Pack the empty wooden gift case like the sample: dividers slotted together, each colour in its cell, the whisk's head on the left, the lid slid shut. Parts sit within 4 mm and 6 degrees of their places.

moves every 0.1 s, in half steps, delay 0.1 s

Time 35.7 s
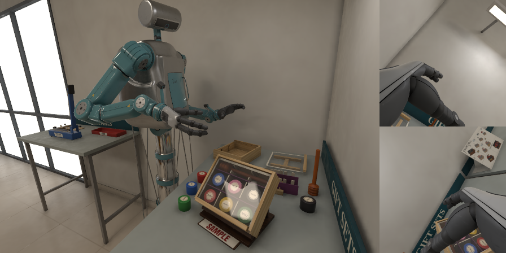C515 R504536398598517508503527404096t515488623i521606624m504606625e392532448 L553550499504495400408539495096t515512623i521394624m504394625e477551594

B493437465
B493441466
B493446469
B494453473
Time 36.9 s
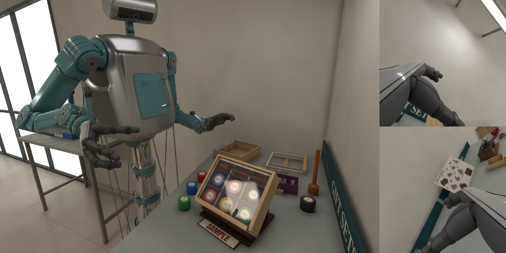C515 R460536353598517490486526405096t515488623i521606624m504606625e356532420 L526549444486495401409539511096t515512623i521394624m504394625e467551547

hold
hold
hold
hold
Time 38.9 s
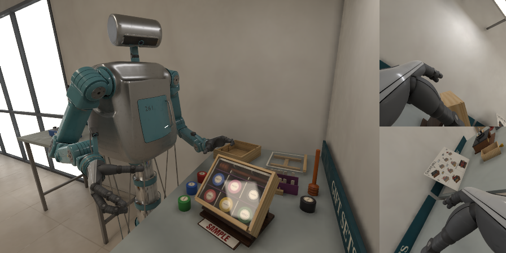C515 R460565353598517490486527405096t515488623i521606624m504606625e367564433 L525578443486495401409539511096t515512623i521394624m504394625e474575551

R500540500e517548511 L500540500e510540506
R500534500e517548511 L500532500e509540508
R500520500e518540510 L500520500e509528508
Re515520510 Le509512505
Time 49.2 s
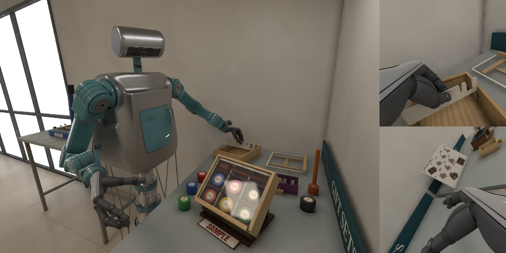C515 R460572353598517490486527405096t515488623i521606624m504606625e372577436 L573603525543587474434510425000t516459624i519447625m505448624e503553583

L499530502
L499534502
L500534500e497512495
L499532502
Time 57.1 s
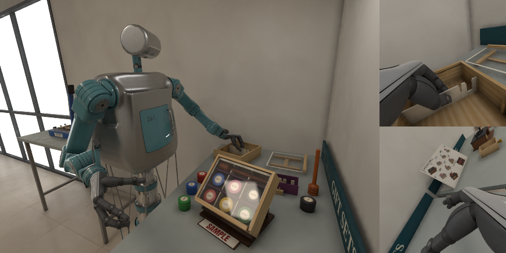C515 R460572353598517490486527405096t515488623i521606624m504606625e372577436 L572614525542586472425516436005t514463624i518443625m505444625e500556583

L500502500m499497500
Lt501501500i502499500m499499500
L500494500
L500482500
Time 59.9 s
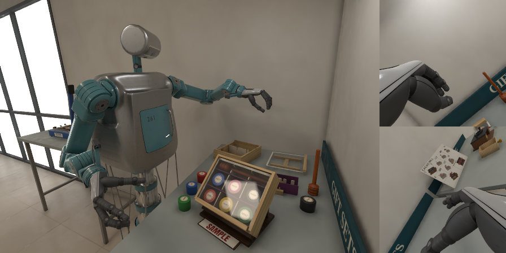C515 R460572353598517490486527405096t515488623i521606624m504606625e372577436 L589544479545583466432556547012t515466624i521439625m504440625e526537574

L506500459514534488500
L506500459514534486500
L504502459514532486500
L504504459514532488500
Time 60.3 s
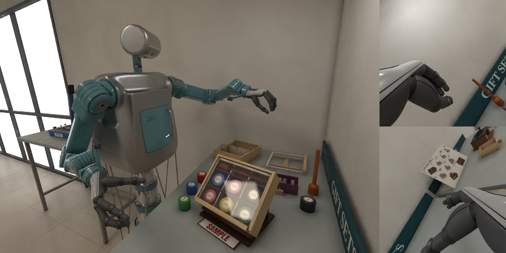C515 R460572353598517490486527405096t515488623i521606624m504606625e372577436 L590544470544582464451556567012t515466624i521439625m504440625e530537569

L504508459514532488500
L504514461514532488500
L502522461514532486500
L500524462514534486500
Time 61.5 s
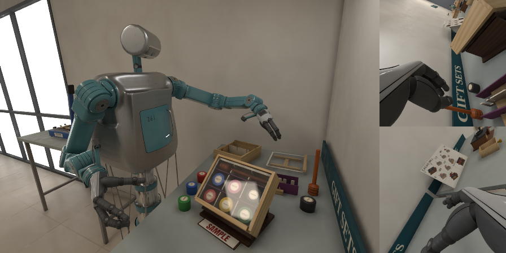C515 R460572353598517490486527405096t515488623i521606624m504606625e372577436 L588573446540583460525532591012t515466624i521439625m504440625e539542548

L485598468516532486500e498532442
L485600468514532486500e493534436
L488590473512528488500
L491580479511520490500
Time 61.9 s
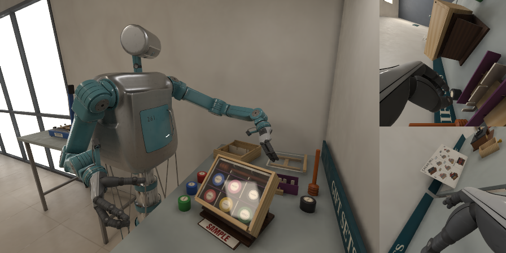C515 R460572353598517490486527405096t515488623i521606624m504606625e372577436 L585593439538583460548520586012t515466624i521439625m504440625e538549535

L494560487505512495500
L497538494
L500518500502500498500
hold
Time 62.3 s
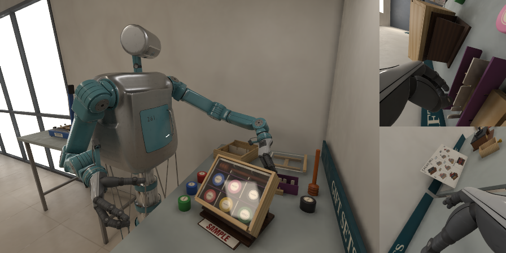C515 R460572353598517490486527405096t515488623i521606624m504606625e372577436 L584605437537584460555515582012t515466624i521439625m504440625e536554527

hold
hold
L500510500
L500522500500502500500
L498534500
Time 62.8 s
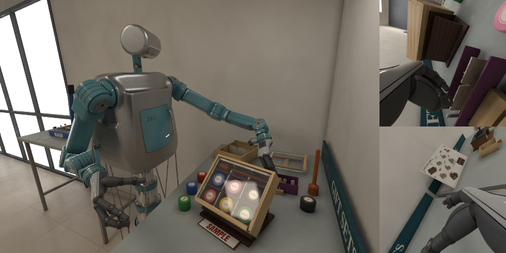C515 R460572353598517490486527405096t515488623i521606624m504606625e372577436 L584606437538583460555514582012t515466624i521439625m504440625e536554526

L500538500
L500532502
L500520500
hold
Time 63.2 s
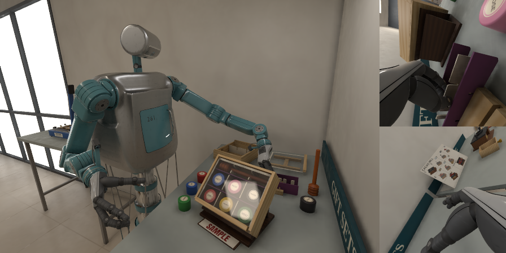C515 R460572353598517490486527405096t515488623i521606624m504606625e372577436 L584613437538584460556514582012t515466624i521439625m504440625e534557523

hold
hold
Lt500496500i500504500m500505500
hold
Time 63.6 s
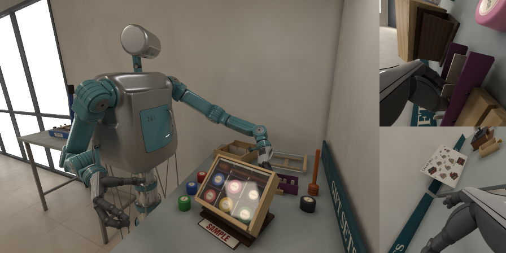C515 R460572353598517490486527405096t515488623i521606624m504606625e372577436 L584614437538583460555514582012t515466624i521439625m504440625e534557522

Lt500496500m500505500
Lt500496500i500504500m500505500
Li500504500m500505500
Lt500496500i500504500
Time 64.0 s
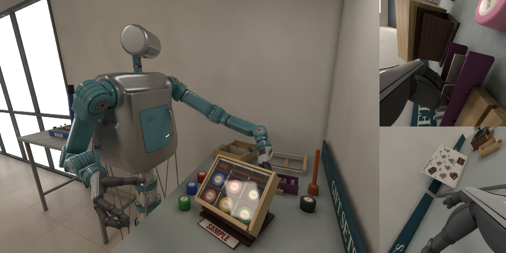C515 R460572353598517490486527405096t515488623i521606624m504606625e372577436 L584614437538583460555514582003t515462624i521444625m504445625e534557523

Lt500501500i500505500m500500499
Lt501489496i499506498m501504498
L500502500t502478491i499512494m501508496
Lt504469484i498517490m501511494
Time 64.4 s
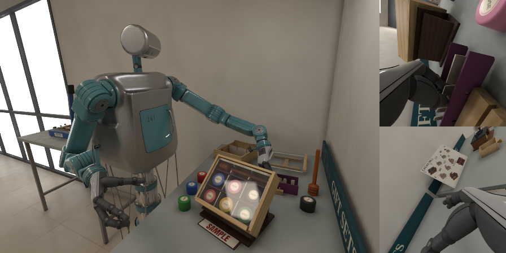C515 R460572353598517490486527405096t515488623i521606624m504606625e372577436 L584614437538583460555514582000t515462625i521447626m504447625e534557523

L500496500t504470486
L500486500
L500468500
L500450500i495516492
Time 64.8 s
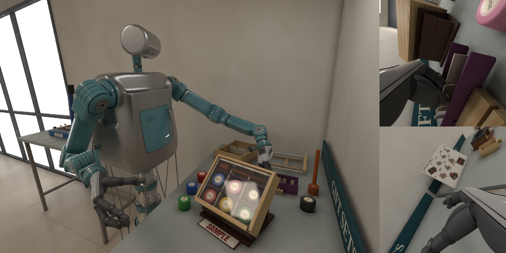C515 R460572353598517490486527405096t515488623i521606624m504606625e372577436 L584613437538584460555514582000t517460624i525448624m505448625e534557523

L498442512496502503500e514478538
L492448531493502505500
L484462557487506508500i499518491m500511495
L476478582481508511500
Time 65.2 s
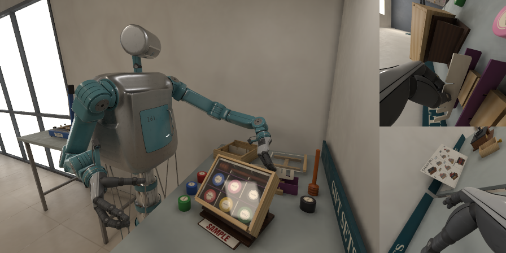C515 R460573353598517490486527405096t515488623i521606624m504606625e372577436 L583602440536583458556517581000t516459624i519447625m505448625e536553531

L472486599479510511500
L471490603481512509500
L471492603485512506500
L471492603488512504500e469490579
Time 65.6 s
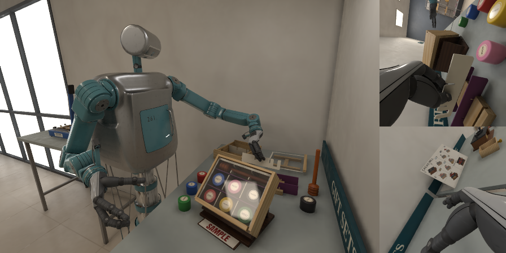C515 R460572353598517490486527405096t515488623i521606624m504606625e372577436 L577598459528579445559531574000t516459624i523447625m505447626e531555550

L469492604492512501500e471478579
L469490604498512498500
L468492602505512495500
L468490600511514492500
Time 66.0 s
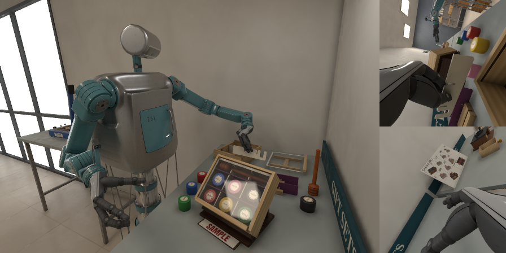C515 R460572353598517490486527405096t515488623i521606624m504606625e372577436 L570596480522576438565536567000t516459624i523447625m505447626e524552567

L468490600515514492500
L468490600519514489500
L471494591519512489500
L476504574517510489500
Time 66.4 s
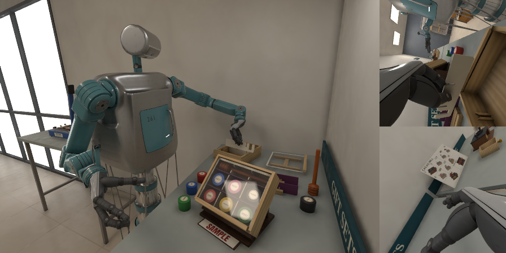C515 R460572353598517490486527405096t515488623i521606624m504606625e372577436 L563594502522580444573524564000t516459624i523447625m505447626e518540581

L485512549511508494500
L491514523506504497500
L497512508
hold
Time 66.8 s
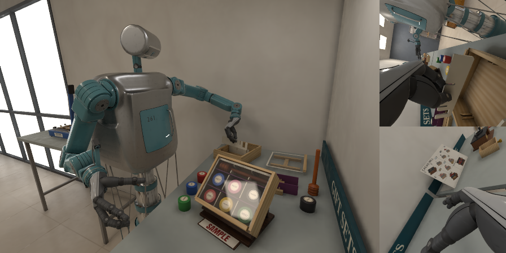C515 R460572353598517490486527405096t515488623i521606624m504606625e372577436 L560596513523583450578515561000t516459624i523447625m505447626e516531586

L500502500
hold
Lm500512493
L500500500502500500500
L500502498501500496500
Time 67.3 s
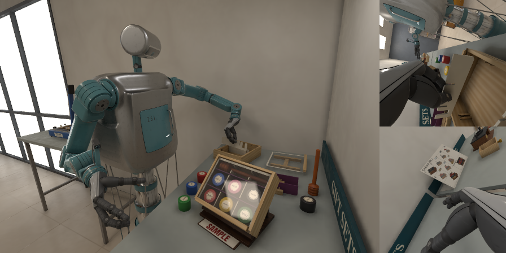C515 R460572353598517490486527405096t515488623i521606624m504606625e372577436 L560596514523583450578515561000t516459624i523447625m505447626e516531586

L500502498503498492500
L500504498502498488500
L498504498502498488500
L498506500
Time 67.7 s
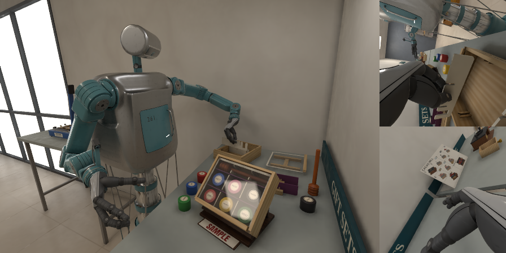C515 R460572353598517490486527405096t515488623i521606624m504606625e372577436 L560597513528583452578509562000t516459624i523447625m505448625e515529587

L498510500
L500518500
L500522500
L500518500
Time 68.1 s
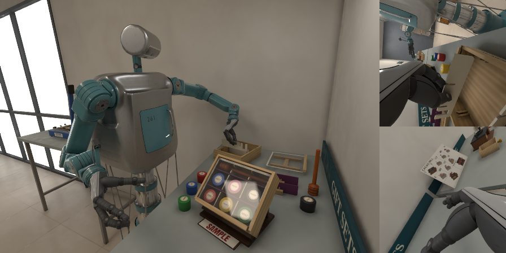C515 R460572353598517490486527405096t515488623i521606624m504606625e372577436 L559599513531582452578507563000t516459624i523447625m505448625e515529587

L502510498
L503506495
L503506495
L502510498
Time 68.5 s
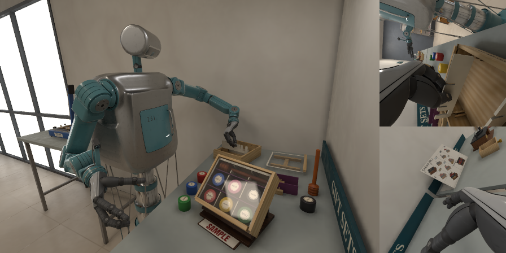C515 R460572353598517490486527405096t515488623i521606624m504606625e372577436 L560602513531582452578507563000t516459624i523447625m505448625e515532586

L500518500t504472486i496518491
L500526500e503512493
L500532502
L500532502
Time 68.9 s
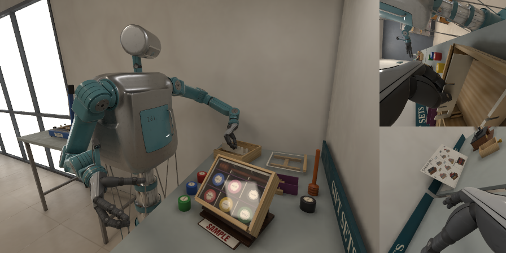C515 R460572353598517490486527405096t515488623i521606624m504606625e372577436 L560606513531582452578507563000t516459624i522447625m505448625e515535585

L498534500
L498530500
L500526500
L500514500
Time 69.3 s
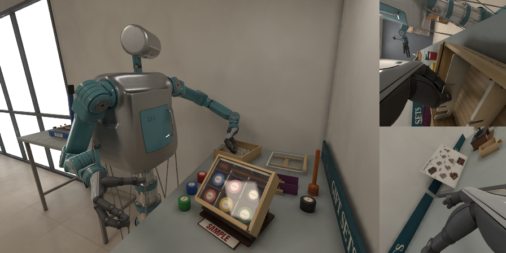C515 R460572353598517490486527405096t515488623i521606624m504606625e372577436 L560612513531582452578507562000t516459624i521447625m505448625e515540583

hold
L500500500
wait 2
Lt502485494i499509496m500506497
Lt499500500i500501500m500501500
Lt500501500i500499500m500499500
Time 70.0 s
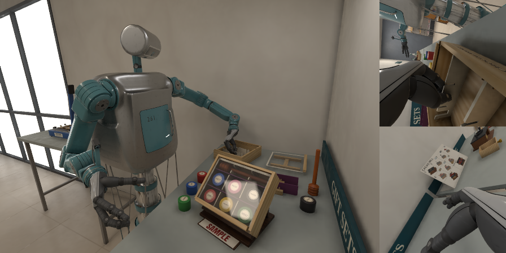C515 R460572353598517490486527405096t515488623i521606624m504606625e372577436 L560614513531582452578507562000t516459624i521447625m505448625e515541583

Lt500501500i500498500m500498500
Lt500501500i500498500m500498500
Lt500502500i500497500m500497500
Lt500505500i500495500m500494500
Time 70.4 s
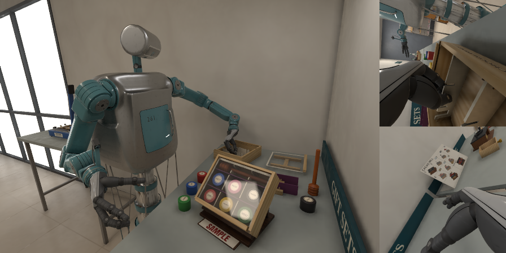C515 R460572353598517490486527405096t515488623i521606624m504606625e372577436 L560614513531582452578507563002t516462624i521445625m505446626e515541583

Lt500504500
hold
hold
L500494500m499500500
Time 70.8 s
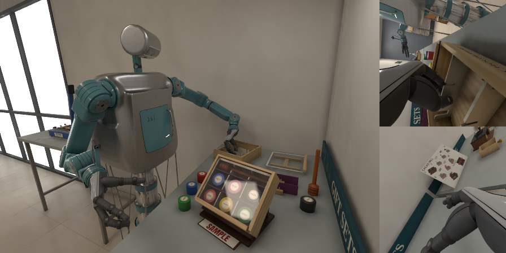C515 R460572353598517490486527405096t515488623i521606624m504606625e372577436 L560614513531582452578507563011t515466624i521440625m505440626e515541583

L500484500
L500468500
L500450500
L503440492500498500500
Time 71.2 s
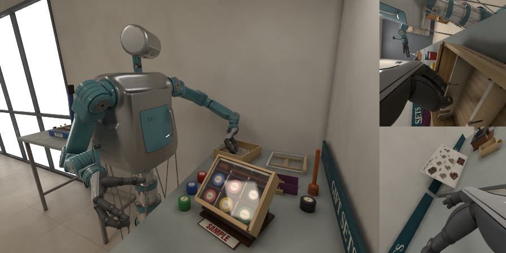C515 R460572353598517490486527405096t515488623i521606624m504606625e372577436 L560611513531582452578507563012t516466624i521440625m504440626e515538584

L509444478500498502500
L520460455500494502500
L528480429501492504500
L536494412501490504500
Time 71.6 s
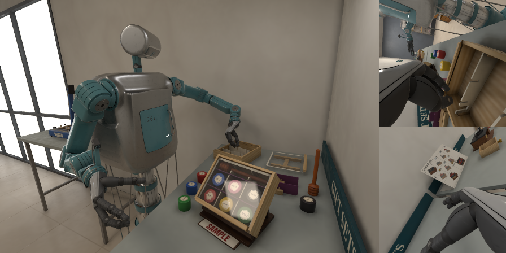C515 R459572353598517490486527405096t515488623i521606624m504606625e372577436 L562600508532583453576507564012t516466624i521440625m504440626e516534585

L541500405501488506500
L540500403501486506500e539544432
L539500403501486504500e540534427
L539500403501488504500e537530422
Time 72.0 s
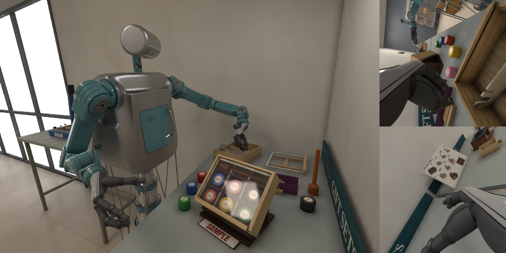C515 R460572353598517490486527405096t515488623i521606624m504606625e372577436 L570599489532584457570510571012t516466624i521440625m504440626e524546572

L539502403499488504500e534526416
L540500403501486504500
L540500403501486504500
L539502405501488504500
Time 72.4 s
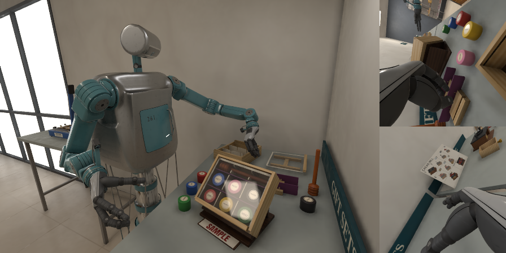C515 R460572353598517490486527405096t515488623i521606624m504606625e372577436 L579599468533586460563512577012t516466624i521440625m504440626e531551554

L539504407501488504500
L533508418501488504500
L523516438500492502500
L515522463500494500500
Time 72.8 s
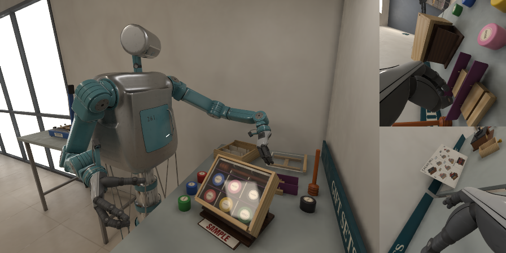C515 R460573353598517490486527405096t515488623i521606624m504606625e372577436 L587600449533587463556514582012t516466624i521440625m504440626e536552533

L508522485
L504516497
hold
hold
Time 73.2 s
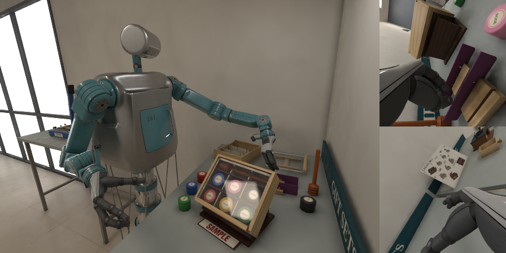C515 R460572353598517490486527405096t515488623i521606624m504606625e372577436 L589605444533587464554514583012t516466624i521440625m504440626e536553526

hold
L500512502500502500500
L500524502500504500500
L500532500
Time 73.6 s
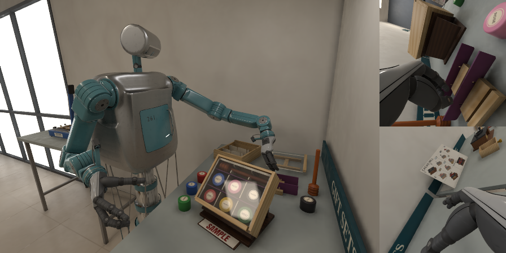C515 R460572353598517490486527405096t515488623i521606624m504606625e372577436 L589606445533587464554514583012t516466624i521440625m504440626e536553525

L500536500
L498532500
L500520500
L500508500
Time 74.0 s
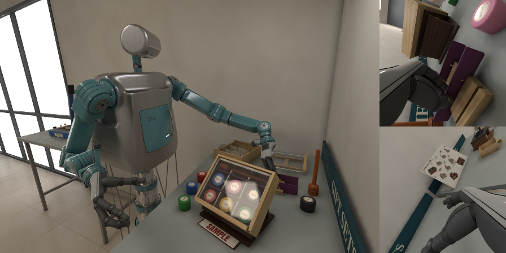C515 R460572353598517490486527405096t515488623i521606624m504606625e372577436 L589612445533587463555514582012t516466624i521440625m504440626e535555522

L500502500
hold
hold
Lt499495500i500504501m500506500
hold
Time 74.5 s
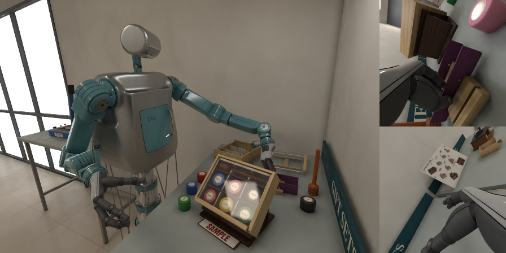C515 R460572353598517490486527405096t515488623i521606624m504606625e372577436 L589614444533587463555514582012t516466624i521440625m504440626e535555521

Lt500495500i500505500m500506499
Lt500495500i500507499m500506499
L500494500t500495500
L500484500t501494498i500504499m501502499
